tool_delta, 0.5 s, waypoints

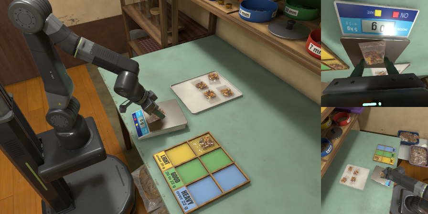R -44 713 735, 49 84 23, -43 0 90, 57. Base. Camera 781, -3 68 73, 100 5 0

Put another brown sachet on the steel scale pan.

R503501505500500500513 B500500500
